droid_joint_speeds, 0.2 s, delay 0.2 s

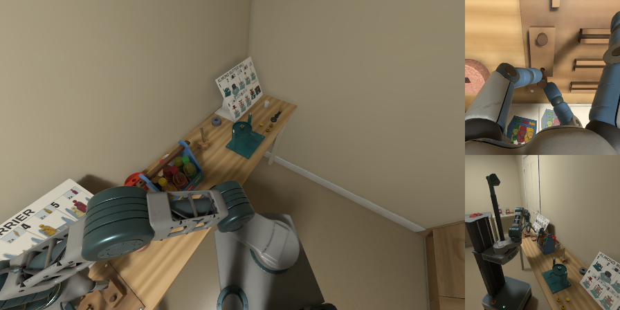R joints -49 -54 43 76 0 60 13, 58 589 75, 0 1 -100, 0 100 1, 11, tips 0 -14 158, 113 0 147, 0 16 157, -113 0 147. Torso joints 575. Base. Camera 13 149 733, 59 -11 -80, -19 -98 0

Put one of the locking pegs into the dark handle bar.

[0.25, -0.11, -0.47, 0.29, 0.02, 0.16, 0.25, 1.00, 0.000, 0.000, 0.000, -0.017, 0.000, 0.007, 0.000, 0.000, 0.000, 0.002, 0.000, -0.002, 0.000, 0.000, 0.000, 0.00]
